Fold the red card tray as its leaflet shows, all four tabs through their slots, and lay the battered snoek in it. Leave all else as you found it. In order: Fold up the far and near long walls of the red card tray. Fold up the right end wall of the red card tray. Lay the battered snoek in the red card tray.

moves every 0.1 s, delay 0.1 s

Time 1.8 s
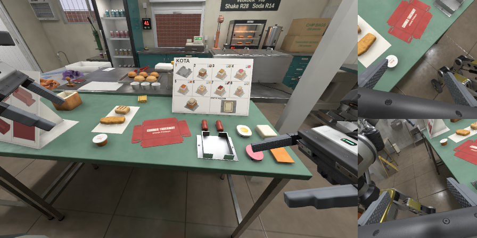C535 R540550287407536505513520597110e609577232 L424544323550582528543504410110e379516239 E522535

hold
R500498500 L500498500
R500491500e500491500 L500491500e500491500
R500483500e500483499 L500483500e500482500
R500477500e500478501 L500477500e500478500
R500475500e501477502 L500475500e500479501
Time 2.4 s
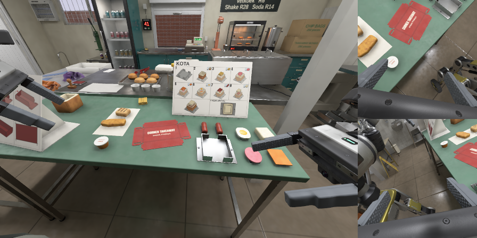C535 R540549287407536505513520597110e609578232 L424543323550582528543504410110e379517239 E522535

R500477500e501478502 L500477500e500479501
R500480500e500480500 L500480500e500480500
R500480500e500480500 L500480500e500480500
R500480500e500480500 L500480500e500480500
R500484500e499482498 L500484500e500481499
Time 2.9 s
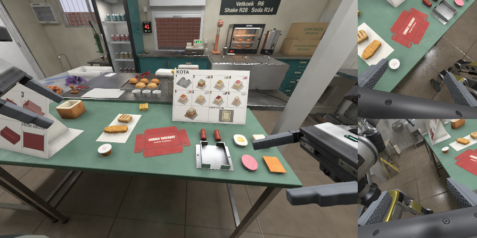C535 R539548287407536505513520597110e609577233 L424542323550582528544504410110e379517240 E522535

R500491500e499487496 L500491500e500485498
hold
hold
hold
hold
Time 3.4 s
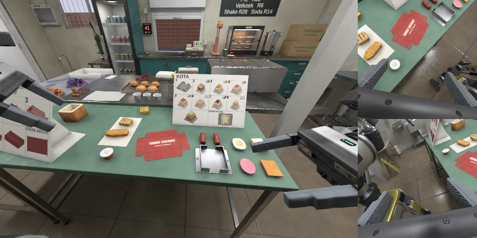C535 R539550287407536505513520597110e609577232 L424544323550582528543504410110e379516239 E522535

hold
B501500503
B503500511
B506500521
B509500532
L499500500 B512501542
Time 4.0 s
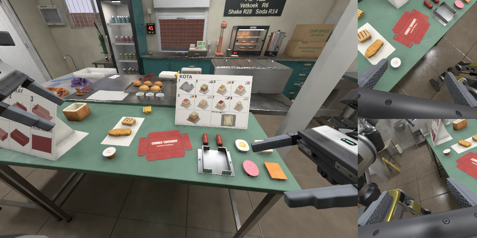C535 R539550287407536505513520597110e609577232 L424544323550582528543504410110e379516239 E522535

B514501551
R499500501 B516501558
B518501565
L500500500 B520501570
B521501575
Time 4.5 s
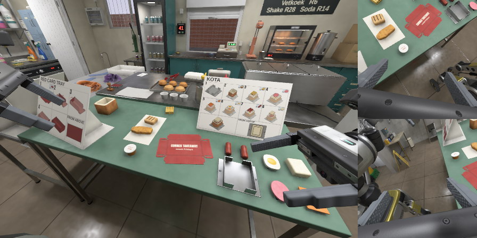C535 R539550287407536505513520597110e609577232 L424544322550582528544504410110e379516239 E522535

B522501577
L499500499 B522502578
B521502578
B521502577
L500500500 B520501573
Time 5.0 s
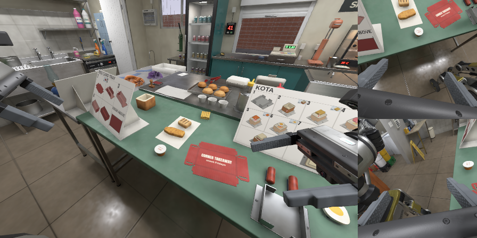C535 R539550287407536505513520597110e609577232 L423544322550582528544504410110e379516238 E522535

R500500500 B519501568
B517501562
B516501555
L500500500 B513501547
B510500538
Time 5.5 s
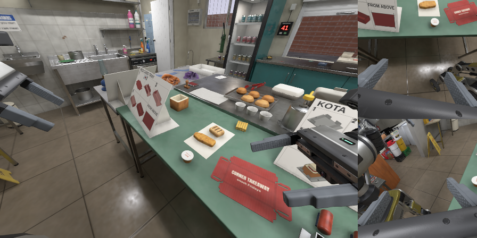C535 R539550287407536505513520597110e609577232 L423544322550582528544504410110e379516239 E522535

B507500528
R501500499 L501500500 B505500517
R501500499
hold
hold
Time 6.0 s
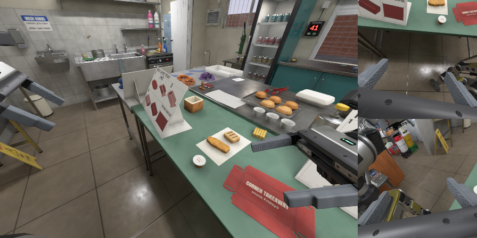C535 R539550287407536505513520597110e609577232 L424544323550582528543504410110e379516239 E522535

hold
hold
E498501
E482507
E452518
E420531
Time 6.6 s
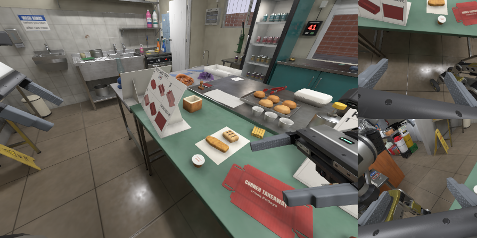C535 R538550287407536504512520597110e609577234 L422544321550582529545504411110e379516237 E521535

E396540
E390543
E403538
E434526
hold
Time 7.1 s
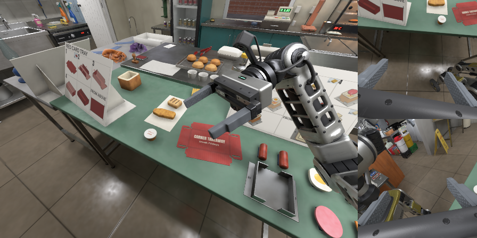C546 R506546301416536458463520591110e594573288 L388540274530582549582504443110e390512180 E492547

hold
hold
hold
hold
hold
R506516514502504497500 L517507511501504499493
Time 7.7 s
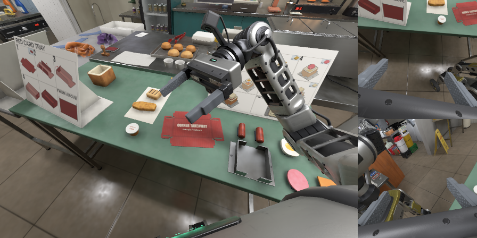C549 R498545301422536449453520586110e586572299 L383539261523582553589504454110e397511167 E485549

R512532529504508493500 L535515522501509499485
R515537535505509492500 L542518526501510499500
R514537534505509492500 L540517526501510499493
R514538533506510492500 L540517525501510499500
R514538534506510492500 L540517525501510499493
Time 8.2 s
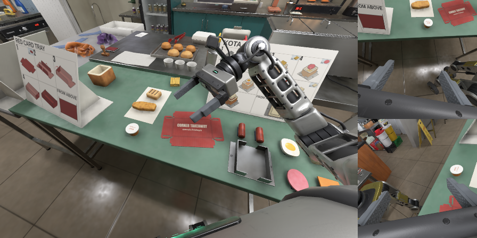C549 R504562317421549463468518593110e592572295 L402547273533581549580504440088e391512173 E485549

R514538534505509492500 L540516525502510499500
R514539533505509492500 L540517525502510498492
R513539532505510492500 L540517525501510498500
R513539531505510492500 L540517525501510499493
R513540531506510492500 L540517525502510499500
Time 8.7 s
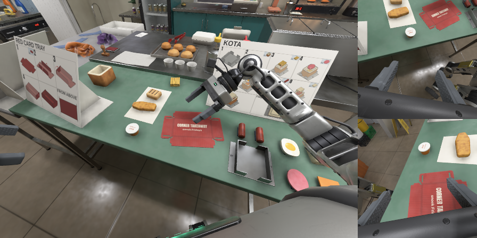C549 R512584335424563483488512598110e596572291 L424556287544579543567503426066e378518192 E485549

R512541530506509492500 L539518525502510499493
R511543527505509492500 L539518525501510499500
R508541522505509493500 L539518525501510498492e498535555
R504526512503506496500 L540518524501510498500e505530554
R502508504 L540517524502510499493
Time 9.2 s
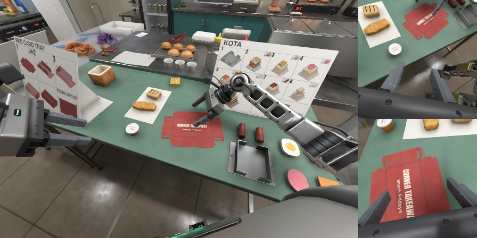C549 R518606349433574501505503600110e595574289 L446567300554576535552503415051e372537222 E485549

L539518524502510499500
L538519524502510499493
L539519524501510499500
L539519524501510499492
L538519524502510499500
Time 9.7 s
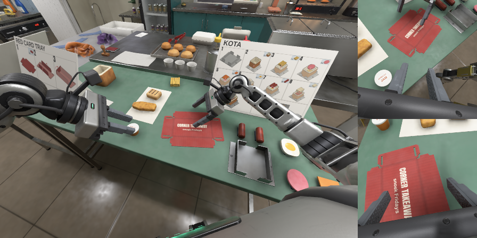C549 R518606350433574502506503600110e595575289 L468577313561575526534504406029e381552249 E485549

L537520524502510499493
L537521524501510498500
L538521524501510498493
L537521523502509499500
L536522523502509499494
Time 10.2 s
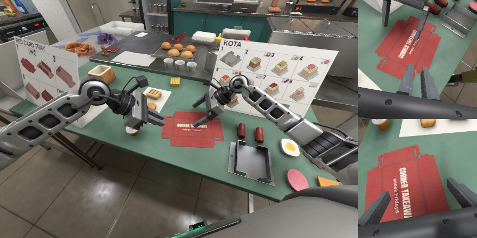C549 R518606350433574502506503600110e595575289 L490588326567573515515506401015e399561268 E485549

L535524523502510499500
L534525523502510498492
L531529520501510498500
L526532516501509499500
L514521510501505499500
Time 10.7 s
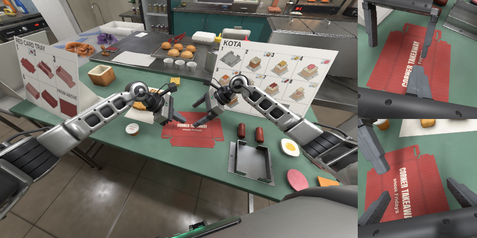C549 R518606350433574502506503600110e595575289 L509603338571571503496508400000e421566280 E485549

L503507504
hold
hold
hold
hold
R499510501 L499511501
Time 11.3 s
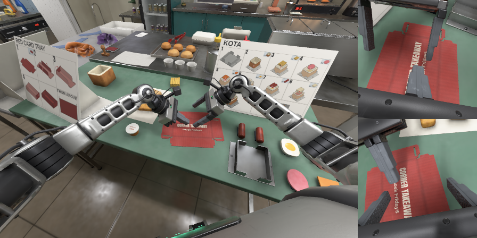C549 R518606350433574502506503600110e595575289 L511606339571570502494509401000e427567282 E485549

R499518503 L499521502
R499517502 L500524501
R500510500e496506497 L501521500
R500505499 L500517499
hold
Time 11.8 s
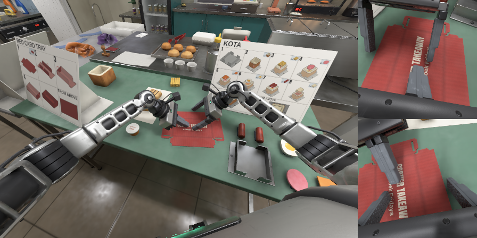C549 R518613351433574502506503600110e593577289 L511613341573569502494510401000e429569282 E485549

L498517499499500503500
hold
hold
R501502497
R501501493
R501501494
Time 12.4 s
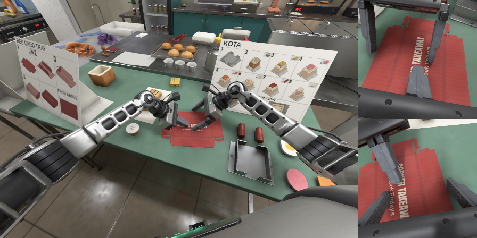C549 R518613350433574503506502600110e594578288 L511613341573568502494510401000e429569281 E485549

R500499495
R500495495497499499500
R499492494496499499500
R499490493495499500500
R499490492
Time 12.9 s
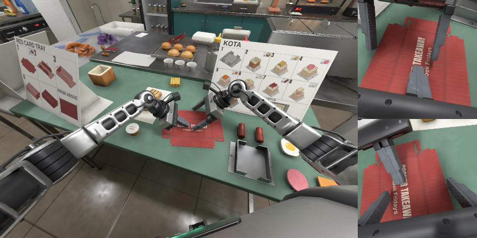C549 R518610348433574502507503600110e595577288 L511613341573568502494510401000e429569281 E485549

R499498499
R499507508497499500500
R499511509
R500510504
R501506498 L497517498
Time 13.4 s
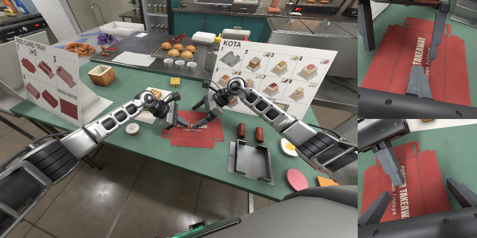C549 R518611350433574499506507600110e593576290 L511613341573568502494510401000e429570281 E485549

R500500495499500500500
R500492495495500500500
R500486493491500500500
R499484488
R499486482498499500500
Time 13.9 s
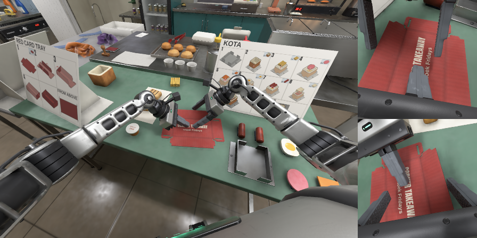C549 R518607348433574495507513599110e594575290 L511613341573568502494510401000e429570281 E485549

R499491477501499500500
R499496475502500500500
R498500477504500500500
R499504479505499500500
R499497481506499500500
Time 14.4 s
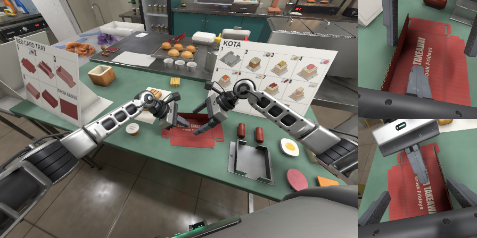C549 R517603336433574499507507600110e601574284 L511613341573568503494510401000e429570281 E485549

R499490485506500500500
R499502485504500500500e507501487
R499520486503500500500
R499527492
R500524500
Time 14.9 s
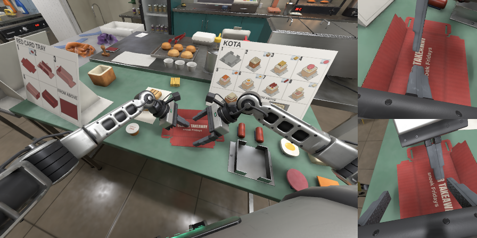C549 R516606327433574506506497600110e606574276 L511612341573568503494510401000e429570281 E485549

R500518503
R500511502
R501505502
hold
hold
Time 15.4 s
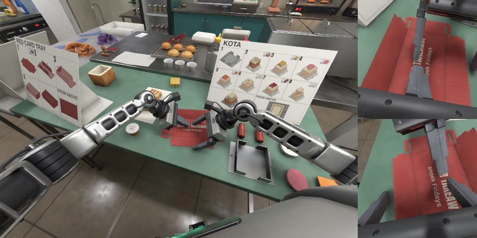C549 R516613327433574506506498600110e605576274 L511612341573568503494510401000e429570281 E485549

R501502507
R500501511500501499500
R500500510501502499500
R500499507
R500495507502501500500
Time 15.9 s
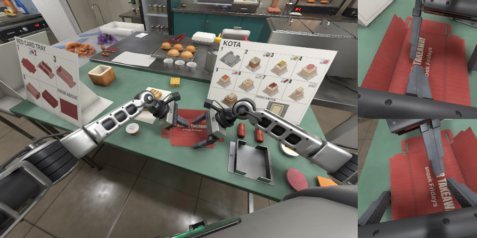C549 R516613329434575506507498600110e604576276 L511612341573568503494511401000e429570281 E485549

R500490508504501500500
R500487511505501501500
R500488511
R500495504
R499505495
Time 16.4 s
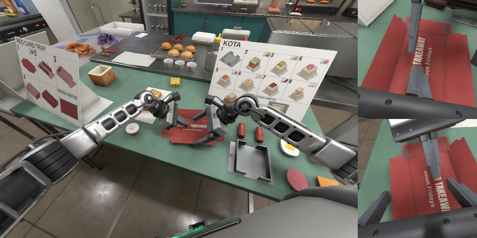C549 R517608330434574508507495600110e605575276 L511612341573568503494511401000e429570281 E485549

R499511494502501500500
R500511498
R500506504
R500500508
R500492508504500500500
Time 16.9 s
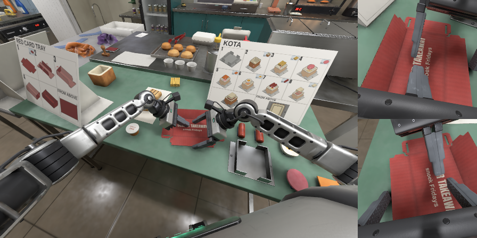C549 R516611329434574511508493599110e606575274 L511612341573568503494511401000e429570281 E485549

R501485509509501500500
R501482515507501499500
R502482522
R502486528
R502494529500501500500
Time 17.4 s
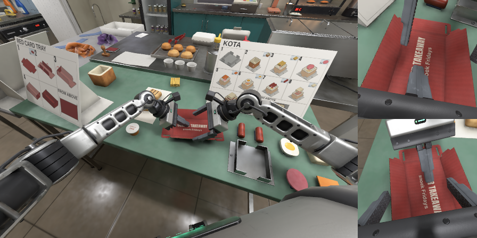C549 R517603334434574515507486599110e606573277 L511613341573568503494511401000e429570282 E485549

R502500527
R502504525500501500500
R502509518493501501500
R501511508487500501500
R499507492491500501500
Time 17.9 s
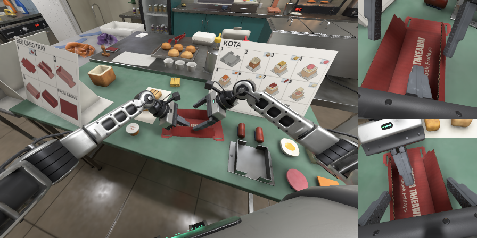C549 R518604345433574509508495600110e600574284 L511612341573568503494511401000e429570281 E485549

R498503479497500500500
R499503482
hold
hold
hold
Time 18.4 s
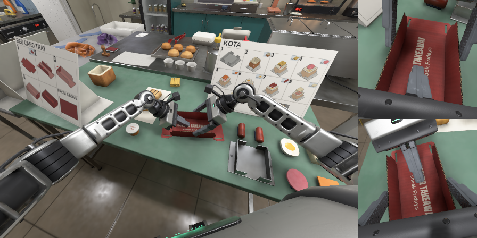C549 R517605339433574505508500600110e601574283 L511612341573568503494511401000e429570281 E485549

hold
hold
R500501502
hold
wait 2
R500512501 L498500497499500510500
